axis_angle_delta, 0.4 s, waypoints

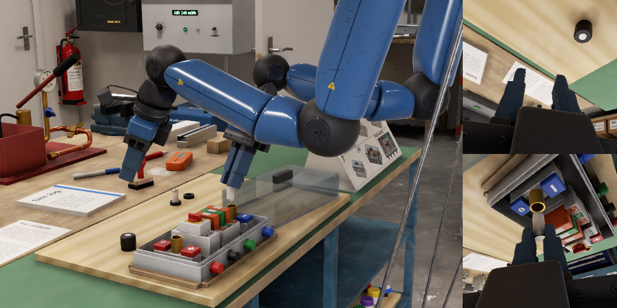R 425 98 134, 19 38 -90, -89 46 1, 13. L 582 211 164, 42 0 -91, -37 91 -18, 35. Base. Camera -200 1155 498, 49 -83 -25, -86 -51 -1

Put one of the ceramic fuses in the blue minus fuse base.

right position: 0.0 0.0 -0.2; rotation: 0.75 0.60 -0.28 0.1; gripper: 0.0
left position: 0.0 0.0 0.0; rotation: -0.40 -0.05 0.92 0.1
base: 0.0 0.0 0.0
